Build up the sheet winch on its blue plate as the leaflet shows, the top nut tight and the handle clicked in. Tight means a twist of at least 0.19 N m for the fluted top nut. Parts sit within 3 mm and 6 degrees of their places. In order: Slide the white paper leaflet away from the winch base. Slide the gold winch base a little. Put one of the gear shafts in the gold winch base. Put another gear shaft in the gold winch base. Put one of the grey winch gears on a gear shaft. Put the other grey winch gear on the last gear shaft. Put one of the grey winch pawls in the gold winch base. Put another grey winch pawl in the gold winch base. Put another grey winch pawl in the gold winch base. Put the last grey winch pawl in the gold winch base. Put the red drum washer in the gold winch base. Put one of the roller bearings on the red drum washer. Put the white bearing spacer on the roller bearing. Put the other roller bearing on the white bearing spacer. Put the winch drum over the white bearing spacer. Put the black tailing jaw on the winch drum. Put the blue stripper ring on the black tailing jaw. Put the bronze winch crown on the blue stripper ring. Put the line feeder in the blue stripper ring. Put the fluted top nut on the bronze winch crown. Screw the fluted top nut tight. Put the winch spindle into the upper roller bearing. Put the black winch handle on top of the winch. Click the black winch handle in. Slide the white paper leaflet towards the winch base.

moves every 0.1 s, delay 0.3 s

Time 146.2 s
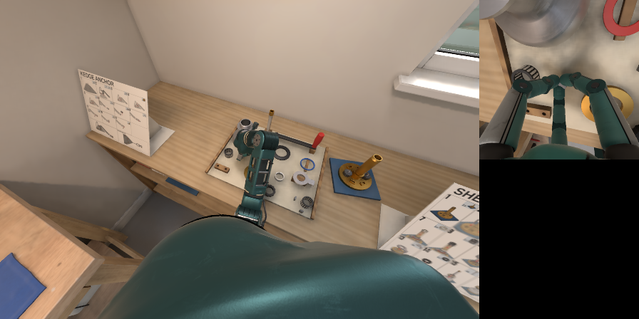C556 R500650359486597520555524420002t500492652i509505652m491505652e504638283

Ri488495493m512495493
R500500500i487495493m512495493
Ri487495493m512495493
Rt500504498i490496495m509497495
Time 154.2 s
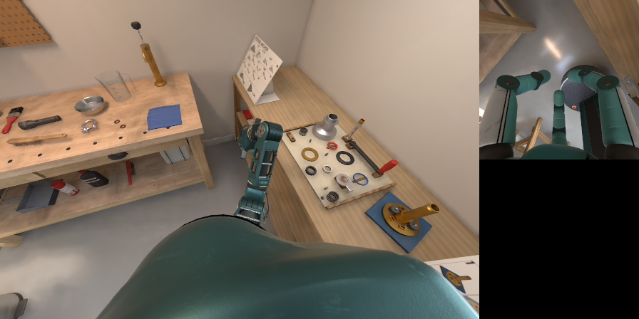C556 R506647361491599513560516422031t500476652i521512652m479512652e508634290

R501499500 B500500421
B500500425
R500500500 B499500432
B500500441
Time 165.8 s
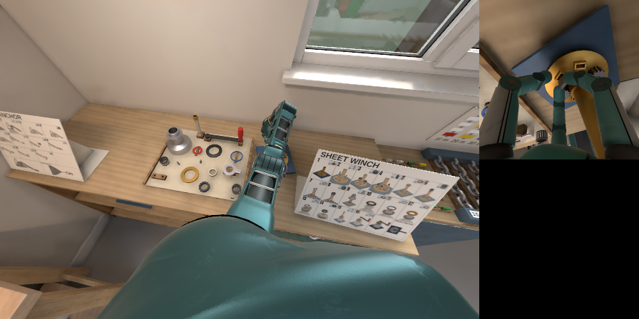C556 R538661381509598485554482418018t500479652i514508652m487507652e519606314

hold
hold
hold
R499501500500499500500
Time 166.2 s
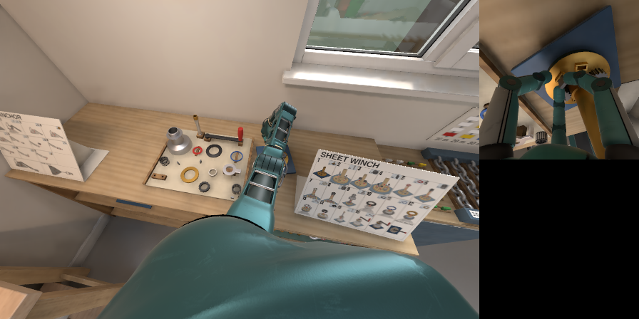C556 R538662381509598485554482418018t500479652i514508652m487507652e519607313

R499502499
R499503498
R499502497
R499502497
R500503498
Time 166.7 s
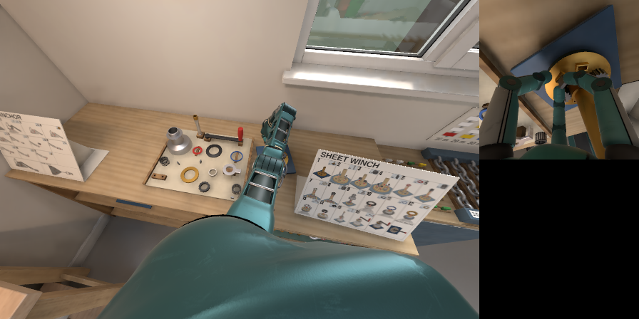C556 R538663380509598485555482418018t500479652i514508652m487507652e519608313

hold
R500502500
R500502501
hold
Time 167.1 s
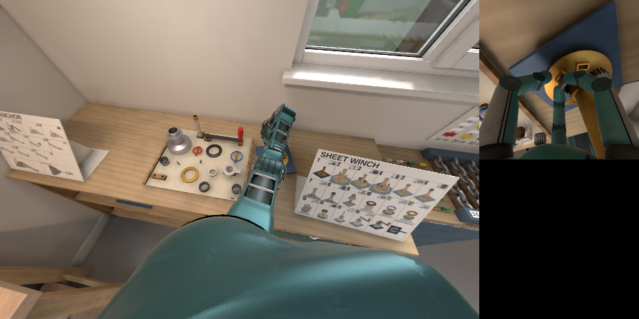C556 R538664380509598485555482418018t500479652i514508652m488507651e519609313

R500502501
hold
hold
R500499500
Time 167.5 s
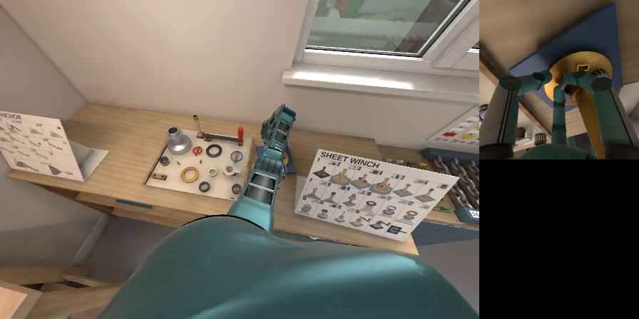C556 R538664380509598485555482418018t500479652i514508652m488507651e519608313

R500496500
R500494500
R500493500
hold
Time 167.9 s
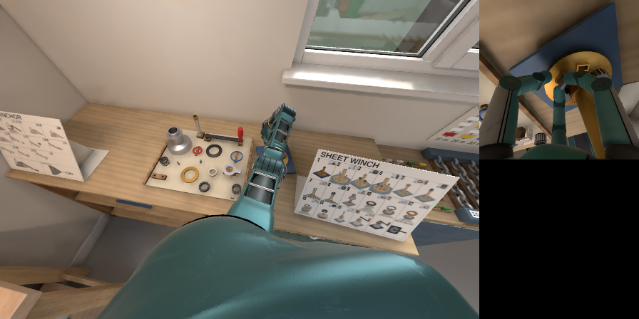C556 R538663380509598485555482418018t500479652i514508652m487507652e519608313

hold
hold
R499499503503500496500
R499499504505499492500
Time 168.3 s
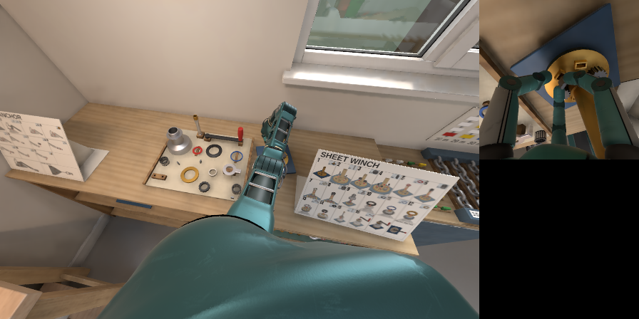C556 R538661380509598485555482418018t500479652i514508652m487507652e519608313

R499500503504499494500
R500501501
R500502500
R500503498
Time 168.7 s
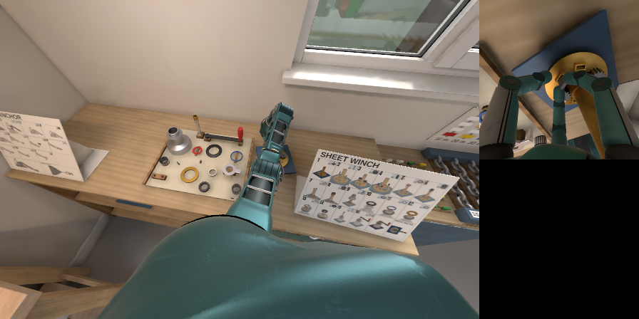C556 R538661381516598490554482418018t500479652i514508652m487507652e516611311

R500502498
hold
hold
hold
